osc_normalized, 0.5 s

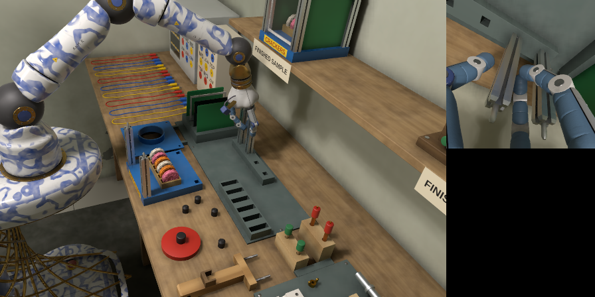R 666 -37 120, 22 0 -98, -1 100 0, 21, tips 0 -42 147, 7 3 148, -6 3 148. Base. Camera 168 -888 737, 36 72 -59, 91 -40 7

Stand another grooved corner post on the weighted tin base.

[0.053, -0.012, -0.033, 0.000, 0.000, 0.000, 0.98, 0.000, 0.047, 0.000, 0.000, 0.000, 0.000, 0.000, 0.000, 0.000, 0.000, 0.000, 0.000]
